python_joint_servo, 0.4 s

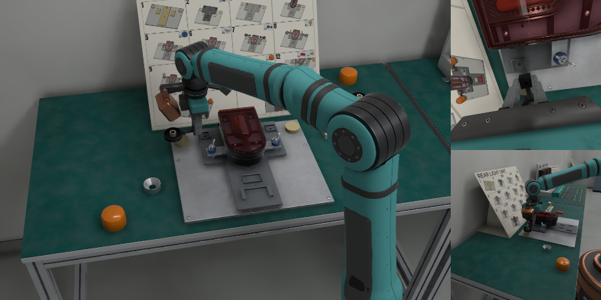R joints -26 9 98 0 73 -66, 666 300 74, -1 0 -100, -100 -4 1, 23. Base. Camera -447 483 1035, 71 -17 -68, -23 -97 1
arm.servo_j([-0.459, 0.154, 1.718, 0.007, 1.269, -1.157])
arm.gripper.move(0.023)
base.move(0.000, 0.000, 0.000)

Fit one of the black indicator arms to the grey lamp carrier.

arm.servo_j([-0.422, 0.155, 1.735, -0.002, 1.249, -1.107])
arm.gripper.move(0.000)
